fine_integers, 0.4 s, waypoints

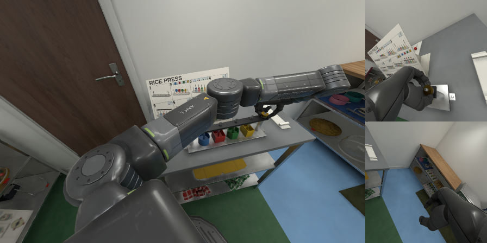R 474 -371 323, 0 0 -100, 100 0 0, 12, tips 14 28 125, 15 66 126, 6 43 74, -10 41 66, -22 39 60. L 634 162 126, 0 0 -100, 0 -100 0, 22, tips 15 -28 124, 24 -64 125, 6 -65 124, -10 -40 65, -22 -39 58. Base. Head 50 41. Camera 98 63 519, 42 58 -70, 76 -64 -8
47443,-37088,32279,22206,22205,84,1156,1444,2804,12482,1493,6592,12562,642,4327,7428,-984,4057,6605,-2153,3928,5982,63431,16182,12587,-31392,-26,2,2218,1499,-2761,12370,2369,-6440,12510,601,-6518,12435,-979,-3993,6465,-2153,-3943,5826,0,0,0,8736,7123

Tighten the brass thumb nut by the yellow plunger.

47429,-37102,32270,22210,22203,80,1160,1453,2793,12484,1478,6569,12555,634,4327,7409,-986,4062,6602,-2099,3912,5914,63470,16298,12571,-29889,9632,47,718,1622,-4117,12021,2262,-5646,12307,600,-5904,12235,-977,-3990,6053,-2089,-3971,5439,5,-3,2,8716,7124
